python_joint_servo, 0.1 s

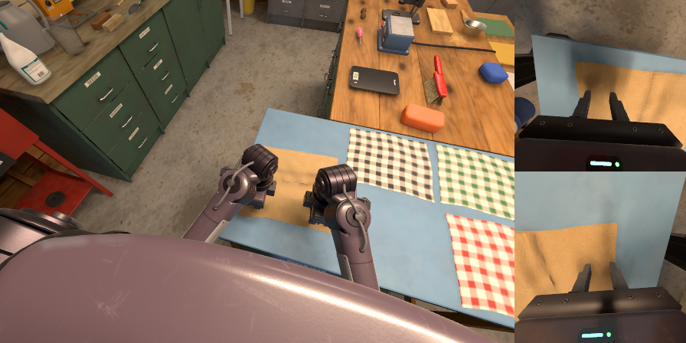R joints -8 1 -23 117 -6 -109 -64, 369 -86 914, 0 0 -100, -100 -5 0, 34. L joints -6 2 -24 116 -4 -110 -60, 372 84 914, -1 1 -100, 100 5 -1, 34. Torso joints 822. Base. Camera 119 18 1518, 50 14 -86, 27 -96 0
right.servo_j([-0.134, 0.019, -0.393, 2.041, -0.112, -1.906, -1.122])
right.gripper.move(0.034)
left.servo_j([-0.111, 0.027, -0.415, 2.024, -0.070, -1.918, -1.040])
left.gripper.move(0.034)
torso.move(0.822)
base.move(0.000, 0.000, 0.000)

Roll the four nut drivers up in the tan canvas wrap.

right.servo_j([-0.144, 0.024, -0.394, 2.044, -0.113, -1.898, -1.120])
left.servo_j([-0.137, 0.032, -0.415, 2.042, -0.070, -1.905, -1.040])
